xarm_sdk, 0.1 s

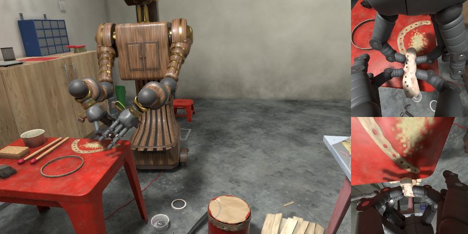R 656 -70 554, -1 45 -90, -99 9 5, 18, tips 0 -23 129, 23 78 145, 0 13 132, -23 79 145. L 663 -52 551, -1 -70 -71, -99 8 -7, 22, tips 0 21 129, 23 -88 140, 0 -18 131, -23 -88 140. Camera 1620 316 980, -94 -9 -34, -8 100 -5
right.set_servo_cartesian([655.7, -70.4, 554.1, 176.7, 26.2, -96.8])
right.set_gripper_position(124)
right.move_thumb(0.0, -23.5, 129.5)
right.move_index(23.0, 78.1, 145.1)
right.move_middle(0.0, 12.6, 132.1)
right.move_ring(-23.0, 79.2, 144.9)
left.set_servo_cartesian([662.9, -52.1, 551.3, -174.8, -44.2, -98.0])
left.set_gripper_position(145)
left.move_thumb(0.0, 21.0, 129.0)
left.move_index(23.0, -88.0, 139.7)
left.move_middle(0.0, -18.2, 130.9)
left.move_ring(-23.0, -88.0, 139.7)

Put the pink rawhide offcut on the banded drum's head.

right.set_servo_cartesian([655.9, -69.5, 554.1, 176.7, 26.2, -96.7])
right.set_gripper_position(23)
right.move_thumb(0.0, -14.4, 124.8)
right.move_middle(0.0, -1.1, 124.7)
right.move_ring(-23.0, 78.8, 145.0)
left.set_servo_cartesian([662.3, -51.4, 551.0, -174.8, -44.2, -98.0])
left.set_gripper_position(46)
left.move_thumb(0.0, 14.3, 125.7)
left.move_index(23.0, -81.0, 143.7)
left.move_middle(0.0, -6.2, 125.5)
left.move_ring(-23.0, -81.0, 143.7)
